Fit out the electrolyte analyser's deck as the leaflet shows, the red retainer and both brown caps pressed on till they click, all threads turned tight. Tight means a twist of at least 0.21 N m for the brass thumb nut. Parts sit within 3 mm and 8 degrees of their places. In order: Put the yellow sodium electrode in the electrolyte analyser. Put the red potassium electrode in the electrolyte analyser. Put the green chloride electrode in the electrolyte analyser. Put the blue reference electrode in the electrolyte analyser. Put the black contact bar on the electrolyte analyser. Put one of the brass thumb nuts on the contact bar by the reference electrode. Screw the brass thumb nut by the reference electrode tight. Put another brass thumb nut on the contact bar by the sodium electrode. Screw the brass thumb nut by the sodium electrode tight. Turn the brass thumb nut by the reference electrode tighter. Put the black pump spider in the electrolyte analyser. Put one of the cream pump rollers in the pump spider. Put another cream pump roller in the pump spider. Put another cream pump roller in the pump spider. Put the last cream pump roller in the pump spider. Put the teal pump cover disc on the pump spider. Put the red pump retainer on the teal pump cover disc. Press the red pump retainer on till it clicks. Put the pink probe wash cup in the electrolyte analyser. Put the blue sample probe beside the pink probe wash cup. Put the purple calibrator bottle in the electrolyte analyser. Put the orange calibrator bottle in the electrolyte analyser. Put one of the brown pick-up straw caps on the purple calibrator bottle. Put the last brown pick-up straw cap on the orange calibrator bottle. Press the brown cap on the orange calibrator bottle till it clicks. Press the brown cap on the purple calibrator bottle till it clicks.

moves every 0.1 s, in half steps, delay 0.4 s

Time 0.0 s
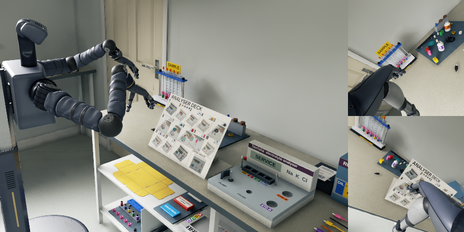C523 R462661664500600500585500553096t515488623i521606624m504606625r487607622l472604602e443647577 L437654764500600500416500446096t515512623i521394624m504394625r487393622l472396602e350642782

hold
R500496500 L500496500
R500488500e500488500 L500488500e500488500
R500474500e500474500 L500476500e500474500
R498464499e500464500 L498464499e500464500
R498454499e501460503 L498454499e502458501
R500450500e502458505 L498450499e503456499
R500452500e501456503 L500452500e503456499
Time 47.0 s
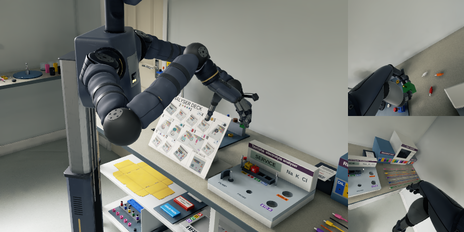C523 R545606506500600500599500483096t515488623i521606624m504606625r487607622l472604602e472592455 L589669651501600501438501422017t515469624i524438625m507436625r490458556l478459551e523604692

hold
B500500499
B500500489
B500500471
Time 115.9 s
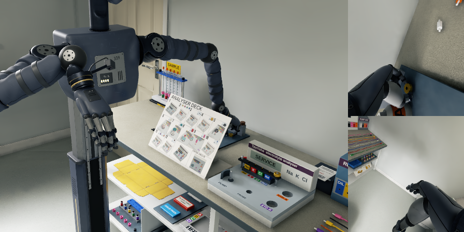C523 R456606469500600500566500424096t515488623i521606624m504606625r487607622l472604602e367592475 L586715709494596529402499482012t516473624i516435625m506456567r490460559l479461553e543593676

L537430402500516500500t501485496i502515496r500499499l500499499
L535432397500520500500t501483495i503517495r500499499
L528434393500524500500t501482495i503518494r500498499
L521434392500524500500
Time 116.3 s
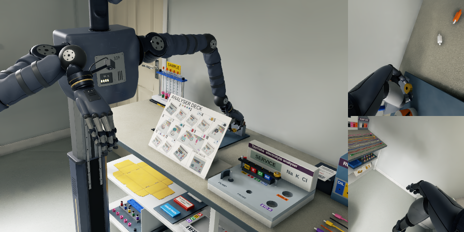C523 R456606469500600500566500424096t515488623i521606624m504606625r487607622l472604602e368592475 L590703702496595530401500486012t516473624i515435625m506456563r490459557l479460552e541582681

L515434391500524500500
L509434390499526502500i502518494
L498446385499526502500
L490460383500528500500
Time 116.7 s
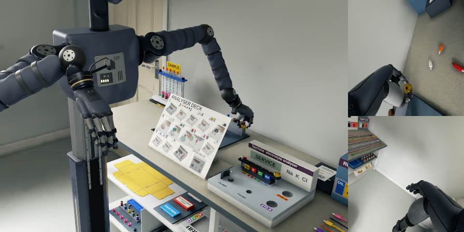C523 R456606469500600500566500424096t515488623i521606624m504606625r487607622l472604602e368592475 L597688680500595530400500500011t516472624i516435625m506455563r490458556l478459551e537573684

L480476377500528500500
L473486376500528500500
L463494375498526499500
L455500381498524499500
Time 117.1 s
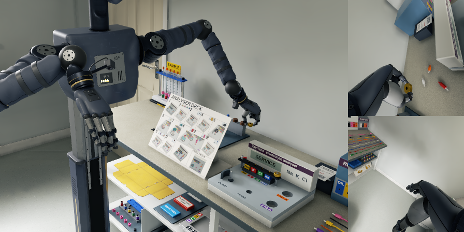C523 R456606469500600500566500424096t515488623i521606624m504606625r487607622l472604602e368592475 L600675656505595529402499518011t516472624i515436625m506455563r490457556l478459551e535568685

L453524395499518502500
L456550415500514500500
L467562438500510500500
L476558459500506500500
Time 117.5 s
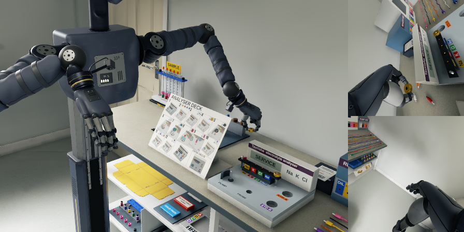C523 R456606469500600500566500424096t515488623i521606624m504606625r487607622l472604602e368592475 L595671633510595528406500535011t516472624i515436625m506455563r490457556l478459551e539574682

L486542479t501487497i502512497
L491526491498502499500t500493498i501507498
L496512498
hold
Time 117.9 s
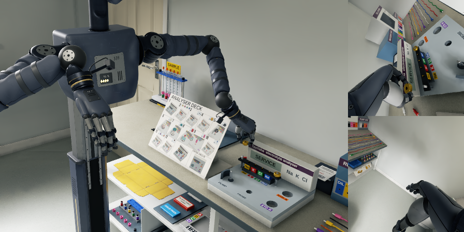C523 R456606468500600500566500424096t515488623i521606624m504606625r487607622l472604602e367592475 L586678612514595527412500547011t516472624i515436625m507455563r490457556l478459551e545586675

hold
hold
hold
L499502502502500501500
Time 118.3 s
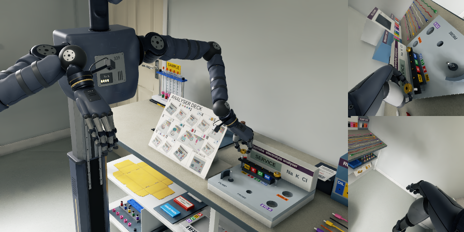C523 R456606469500600500566500424096t515488623i521606624m504606625r487607622l472604602e368592475 L583686608515595526413500549012t515472624i515435625m507455563r490457556l478459551e546591672

L498504504
L499508502
L500510500
L500512500
L500512500
L498512499
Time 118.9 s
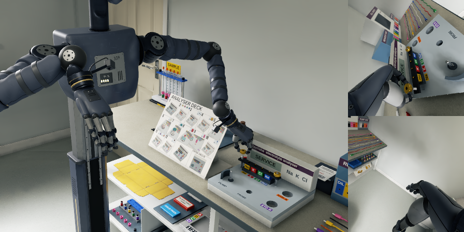C523 R456606469500600500566500424096t515488623i521606624m504606625r487607622l472604602e367592475 L583687608514595526413499549012t515473624i515435625m507455563r490457556l478459551e546591672

L498510499
L500510500
L500510500
L500508500
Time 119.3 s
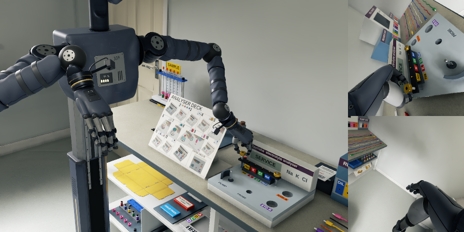C523 R456606469500600500566500424096t515488623i521606624m504606625r487607622l472604602e367592475 L583689608514595527413499549012t515473624i515435625m507455563r490457556l478459551e547593671

L499506502
hold
Lt501491498i502509498
Lt501492499
